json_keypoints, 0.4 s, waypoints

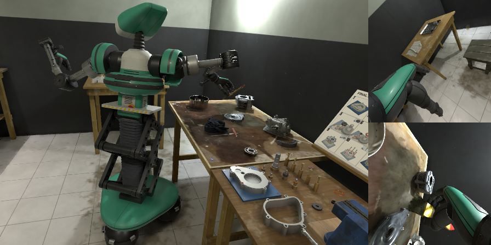R 484 -493 147, -21 -70 -68, 96 -29 0, 37, tips 15 20 124, 21 71 125, 4 72 125, -12 65 122, -28 67 109. L 242 677 227, 0 0 -100, -100 0 0, 96, tips 15 12 123, 21 -106 124, 4 -106 125, -13 -107 122, -28 -104 102. Base. Camera -1135 -585 581, 89 22 -39, 27 -96 6
{"right": {"points": [509.0, -408.1, 228.1, 456.4, -484.5, 147.0, 510.7, -500.8, 146.9], "thumb": [15.0, 19.7, 124.5], "index": [20.7, 71.1, 125.0], "middle": [4.3, 71.7, 125.2], "ring": [-12.3, 65.5, 121.9], "little": [-27.7, 67.5, 109.3]}, "left": {"points": [241.5, 677.2, 347.2, 183.9, 677.0, 227.0, 299.9, 677.0, 227.4], "thumb": [15.0, 12.0, 123.1], "index": [21.1, -105.7, 124.2], "middle": [4.0, -106.2, 125.3], "ring": [-12.6, -106.9, 121.5], "little": [-28.1, -104.4, 102.2]}, "base": [0.0, 0.0, 0.000]}

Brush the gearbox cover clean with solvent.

{"right": {"points": [495.9, -490.2, 187.8, 445.0, -565.8, 106.9, 484.4, -580.7, 107.1], "thumb": [16.6, 58.7, 110.5], "index": [20.3, 48.3, 117.3], "middle": [4.1, 57.5, 119.9], "ring": [-11.8, 62.7, 121.0], "little": [-27.6, 67.4, 109.3]}, "left": {"points": [241.8, 677.4, 347.1, 184.0, 677.2, 227.0, 300.0, 677.2, 227.2]}, "base": [0.2, 0.0, 0.000]}
